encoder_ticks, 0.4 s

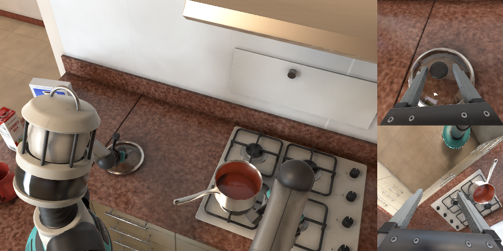R joints 124 38 -107 82 -65 98 -138, 444 -179 502, 0 0 -100, 0 100 0, 80. L joints -1 74 -62 93 -6 -55 -42, 235 542 51, 35 62 -70, 86 -51 -2, 57. Torso joints 458. Camera 103 -467 1324, 26 61 -75, 92 -39 1
3455,2478,830,2978,1311,3165,476,80,2034,2889,1348,3104,1979,1417,1565,57,458

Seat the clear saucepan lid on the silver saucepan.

3455,2478,830,2978,1311,3165,476,80,2033,2890,1348,3106,1979,1417,1565,17,458
